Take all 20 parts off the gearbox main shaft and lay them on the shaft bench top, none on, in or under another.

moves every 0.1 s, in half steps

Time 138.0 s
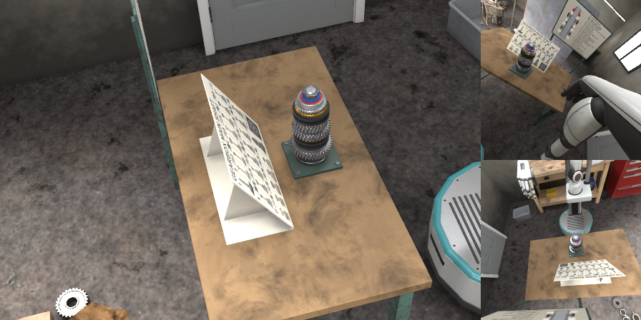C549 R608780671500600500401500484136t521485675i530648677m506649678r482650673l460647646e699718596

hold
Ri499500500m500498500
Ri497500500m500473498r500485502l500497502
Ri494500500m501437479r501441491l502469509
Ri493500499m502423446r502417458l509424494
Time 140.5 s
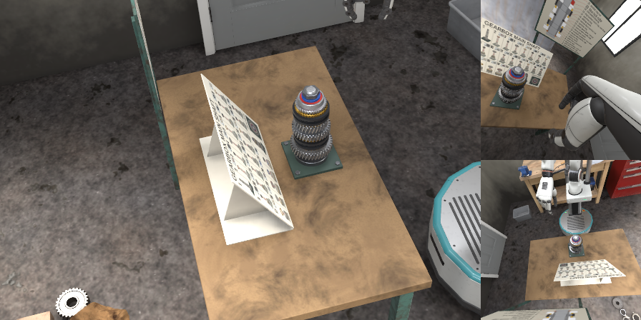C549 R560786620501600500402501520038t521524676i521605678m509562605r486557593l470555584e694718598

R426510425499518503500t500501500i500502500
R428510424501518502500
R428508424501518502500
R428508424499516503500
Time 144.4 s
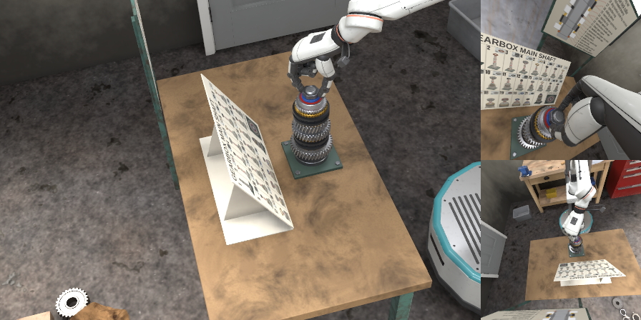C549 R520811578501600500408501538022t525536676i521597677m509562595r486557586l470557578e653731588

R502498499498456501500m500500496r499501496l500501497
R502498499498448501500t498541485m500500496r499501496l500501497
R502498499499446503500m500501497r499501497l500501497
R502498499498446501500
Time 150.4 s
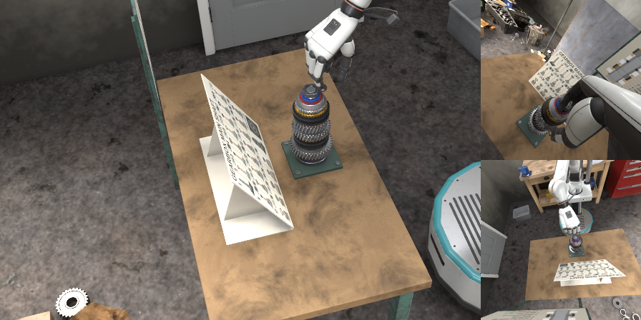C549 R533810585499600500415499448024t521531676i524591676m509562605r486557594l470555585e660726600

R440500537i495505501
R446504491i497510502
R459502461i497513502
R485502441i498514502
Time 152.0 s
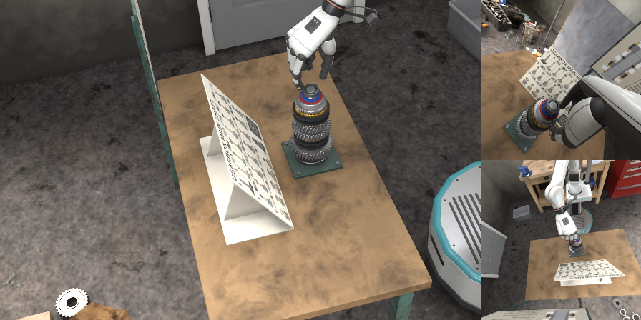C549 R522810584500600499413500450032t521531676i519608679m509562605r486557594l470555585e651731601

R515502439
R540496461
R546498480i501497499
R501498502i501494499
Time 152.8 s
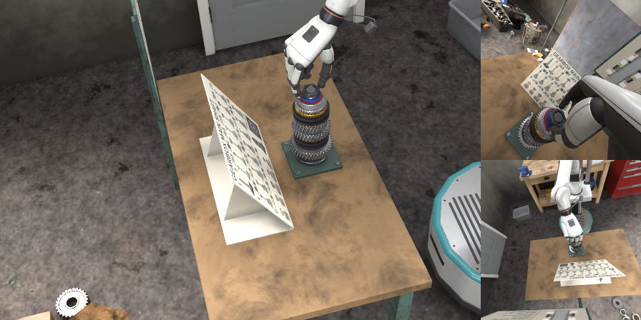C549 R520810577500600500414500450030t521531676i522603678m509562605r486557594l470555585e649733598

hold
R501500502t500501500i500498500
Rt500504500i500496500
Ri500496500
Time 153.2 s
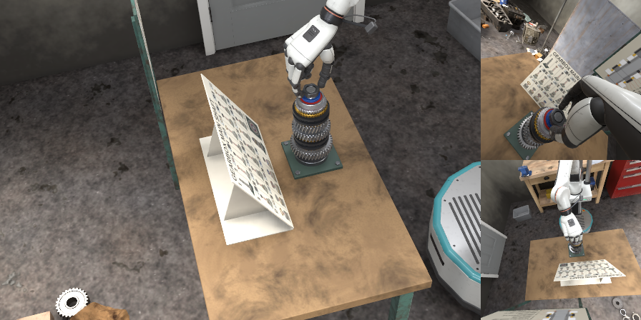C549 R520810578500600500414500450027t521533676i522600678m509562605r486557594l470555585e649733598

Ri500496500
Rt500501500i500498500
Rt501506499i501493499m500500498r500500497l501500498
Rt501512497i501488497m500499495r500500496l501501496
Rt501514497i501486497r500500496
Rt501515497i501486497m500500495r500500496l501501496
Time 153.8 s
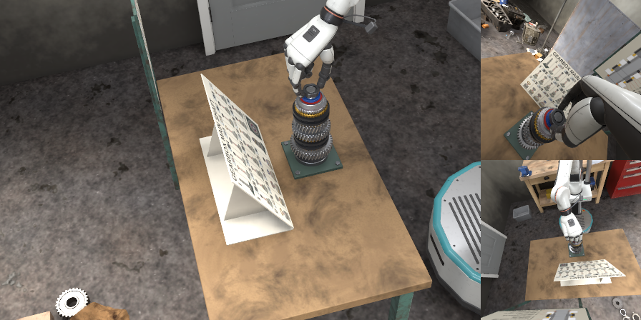C549 R520810578500600500414500450023t522535676i522598678m509561601r486557590l470556581e649733598

R503492501m500500495r500500496l501501497
R503490501r500501496l501501497
Rm500500496r500501496l500501497
Rm500500496r500501496l500501497
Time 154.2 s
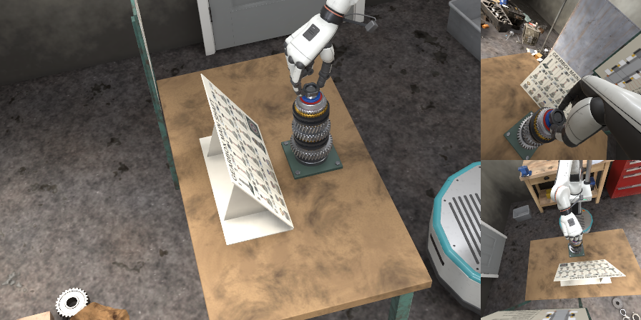C549 R520809578500600500413500450023t522535676i521598678m509561596r486557586l470558577e649732598

R500496500
Rm500501496r500501496l500501497
hold
R503498501
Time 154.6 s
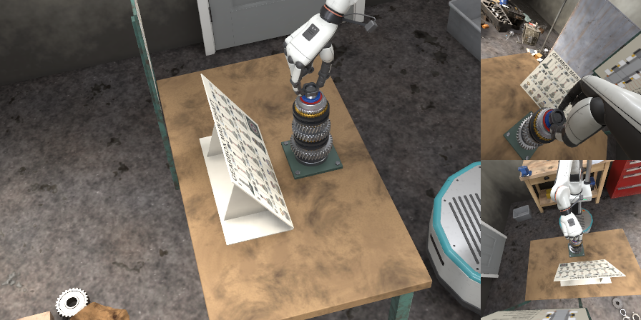C549 R520809578500600500414500450024t522535676i521598678m509562591r486558582l469559574e649733598

Rt500514497i502486497m500502498r499502498l500501499
R503488501
R503468501500502500500
R507458501500512500500
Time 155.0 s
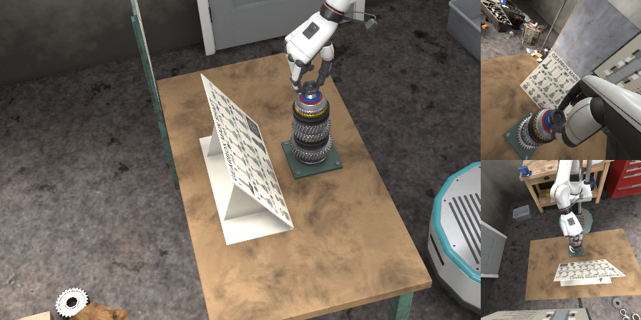C549 R520806578500600500413500450025t521535676i521598678m509564589r486560580l469560572e649732598

R514460503500524500500
R521472504500532500500
R526484504501536502500
R528492505503536501500
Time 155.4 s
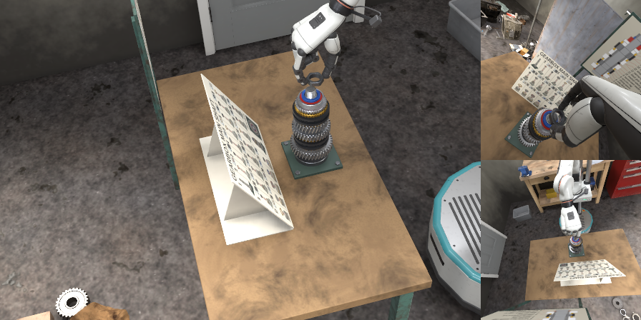C549 R524801578500600499404500471025t521535676i521598678m509564589r486560580l469560572e657728596

R527496506502536499500
R525500507502536499500
R525504507502536499500
R526504504502536499500
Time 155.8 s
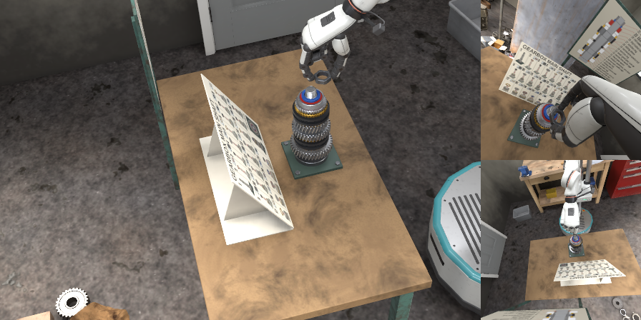C549 R529801580500600499400500498025t521535676i521598678m509564589r486560580l469560572e665724595

R524504505502536499500
R522506506502534499500
R522508506502534499500
R521508504502536499500
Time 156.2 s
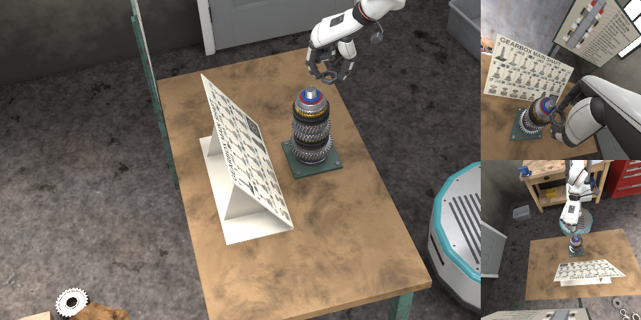C549 R534802581500600499403500525025t521535676i521598678m509564589r486560580l469560572e669723593

R521510504502536499500
R521510504502536499500
R520510506501536497500
R520510506501536497500
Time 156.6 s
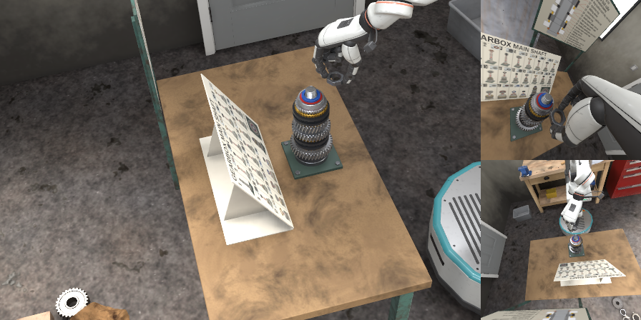C549 R538805582499600499413500550025t521535676i521598678m509564589r486560580l469560572e669723591

R522512506502536499500
R523514503502536499500
R523514503501534497500
R522516506501536497500
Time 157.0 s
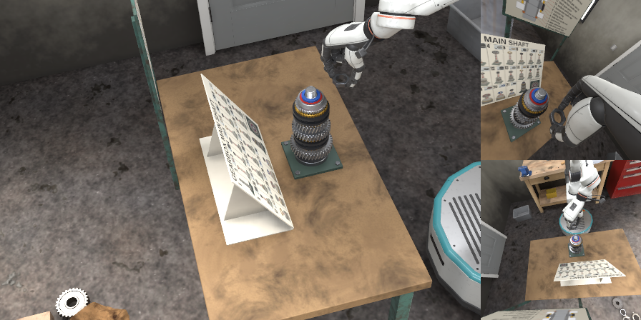C549 R542807583499600499430500571025t521535676i521598678m509564589r486560580l469560572e668723589

R525518507501536497500
R525518507501534497500
R524518505501532497500
R521514504501524497500
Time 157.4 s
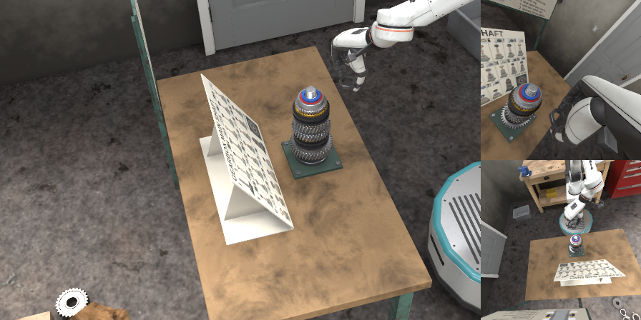C549 R547811584499600500451500587025t521535676i521598678m509564589r486560580l469560572e665725587

hold
hold
hold
hold
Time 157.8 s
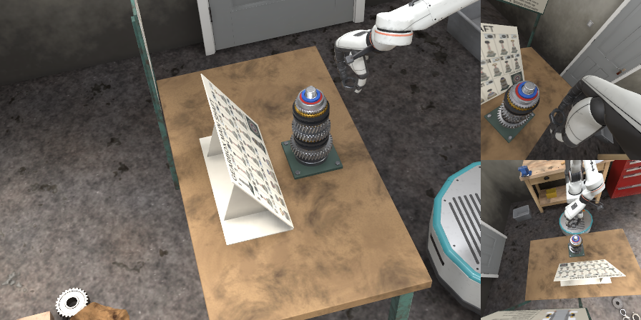C549 R548812584500600500455500589025t521535676i521598678m509564589r486560580l469560572e664725587

hold
R503500501
R503508501e500508500
R503516501e500520500
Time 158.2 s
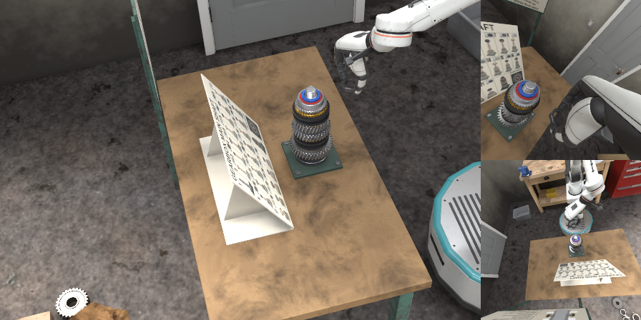C549 R548814584500600500455500589025t521535676i521598678m509564589r486560580l469560572e664726587

R503524501e500528500
R503530501e500534500
R503540501e500540500
R503550501e498544501
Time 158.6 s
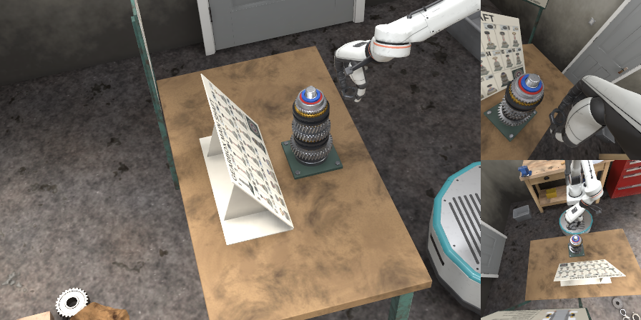C549 R548822584500600500455500589025t521535676i521598678m509564589r486560580l469560572e664733587

R501550502e497544499
R501542502e500542500
R503536501e503540501
R503536501e503540501
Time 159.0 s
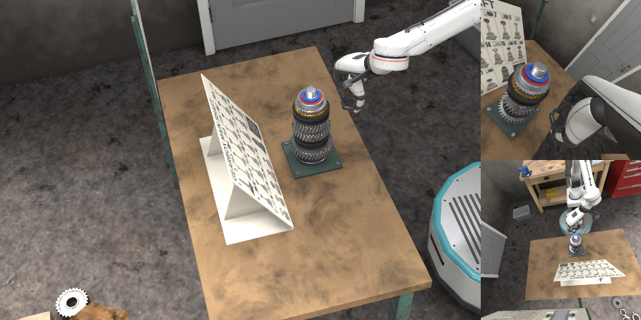C549 R548833584500600500455500589025t521535676i521598678m509564589r486560580l469560572e664742587

R503540501e500542500
R501540502e500542500
R501538502e500542500
R503534501e500540500
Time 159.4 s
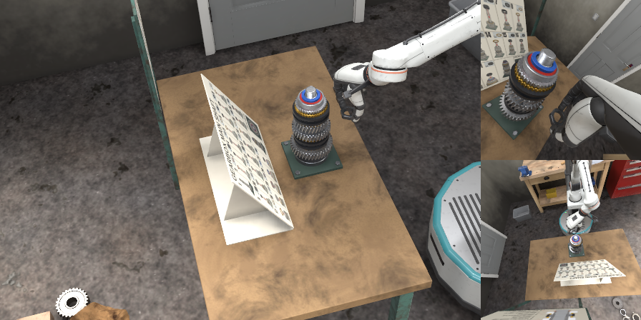C549 R548842584500600500455500589025t521535676i521598678m509564589r486560580l469560572e663752587

R503538501e500540500
R503538501e500540500
R501538502e500540500
R503536501e500540500
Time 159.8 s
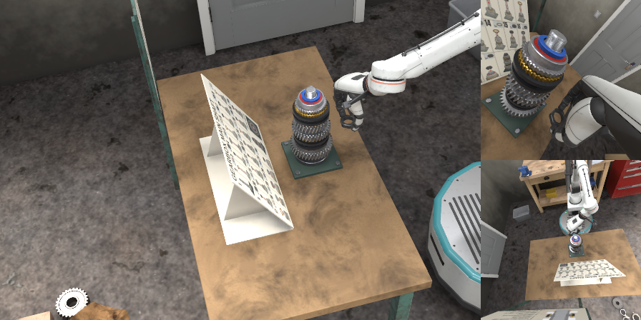C549 R548851584500600500455500589025t521535676i521598678m509564589r486560580l469560572e664760587

R503534501e500540500
R503536501e500540500
R501540502e500542500
R501538502e500542500
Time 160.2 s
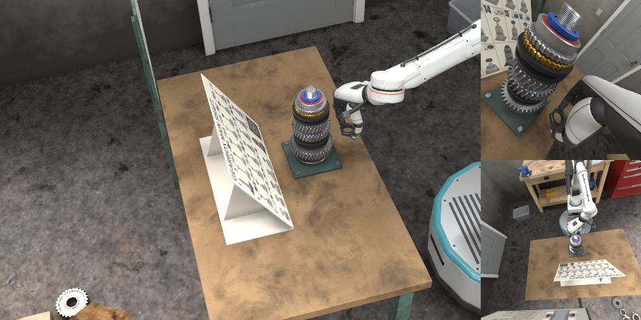C549 R548858584500600500455500589025t521535676i521598678m509564589r486560580l469560572e664769587

R503538501t499513498i502485497r500501499e500542500
R503538501e500540500
R503538501e500540500
R501538502t501515497i502486497e500540500
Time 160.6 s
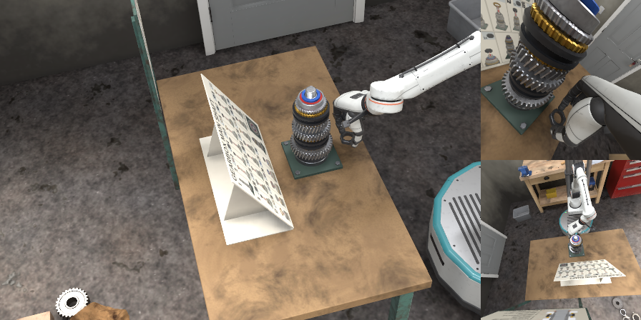C549 R548867584500600500455500589025t520535677i521597678m509564589r486561579l469560572e664778587

R501538502e500542500
R503534501e500540500
R503526501e503540501
R503516501e503530501
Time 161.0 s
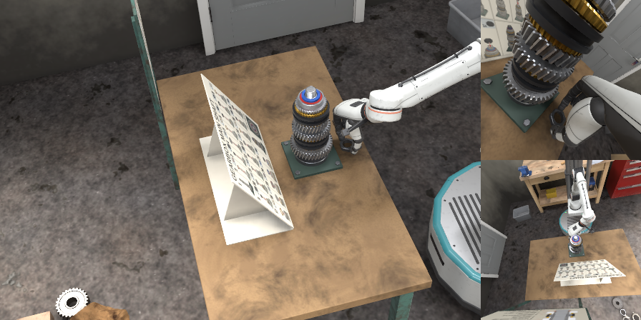C549 R548875584500600500455500589025t520535677i522597678m509564589r486561579l469560572e664787587

R501508502
hold
hold
hold
Rt502514497i501487497
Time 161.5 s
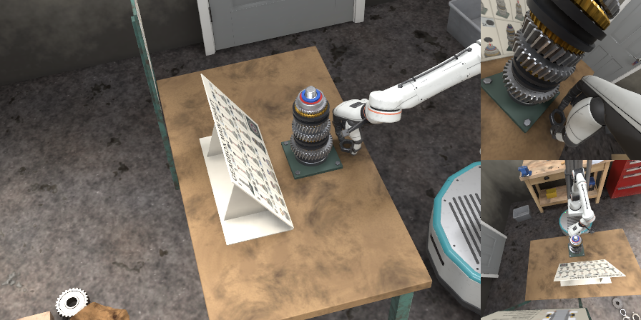C549 R548876584500600500455500589025t520535677i522597678m509564589r486561579l469560572e664789587

R503500501t501507499i501494499
R503496501t500499500i501500500
R502488499i501501500
R502474499t500498500i500501500
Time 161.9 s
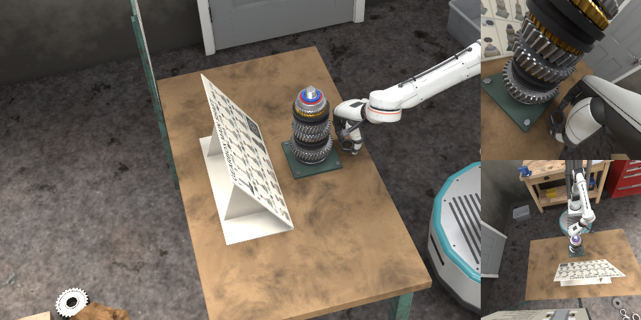C549 R548875584500600500455500589027t520533677i522599678m509564589r486561579l469560572e664789587

R503458501t500498500i500502500
R501448502t500496500i499504500m500498505r500498503l500499502
R501454502t501497500m500499508r500497509l501497507
R503470501m500499508r500499507l500498505
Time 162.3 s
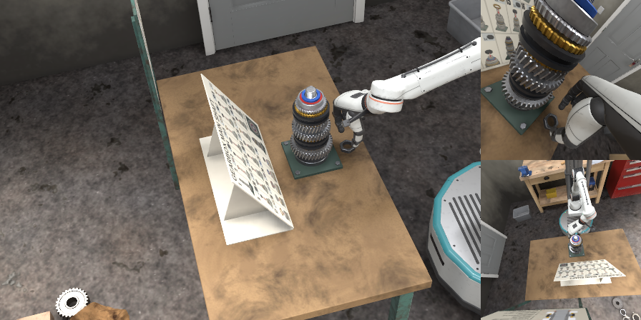C549 R548866584500600500455500589031t520530677i521602678m509563593r486558583l469558575e666788587

R503484501i500501500m499500509r500499504l501498507
Rt501500500m499499508r500500503l500500504
Rm500500503l501500502
Rm500500503r500500503l501500502
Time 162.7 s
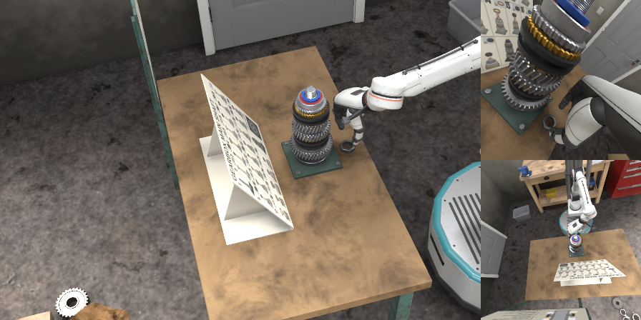C549 R548864584500600500455500589032t521530677i522603678m509562603r486558589l469557581e666788587

Rm500500503r500500503
Rt500495501i499506501m500500503r500499502
Rt500482502i499520502r500499502l500499501
Rt500469501i500530501r500499502l500499501
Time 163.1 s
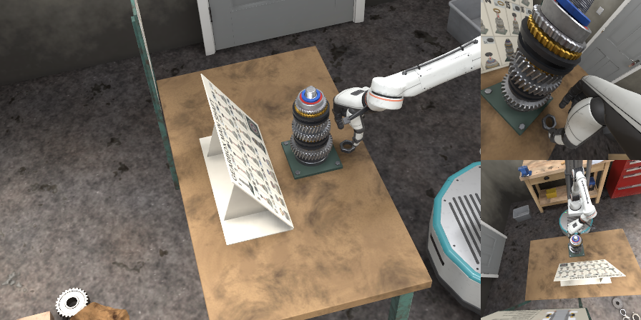C549 R548864584500600500455500589043t521523678i521612680m509562605r486557592l470556583e666788587

Rt501465498i501536497r500500502
Rt500472496i501525496l501500501
hold
hold
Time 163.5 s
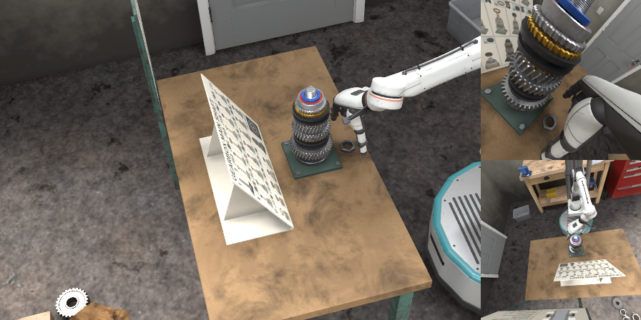C549 R548864584500600500455500589098t521486675i522648676m509562605r486557594l470556584e666788587

hold
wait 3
R501494502t500503501
R496476502499498503500t500512502i500494502
R491452500496496506500t501517502i500489502
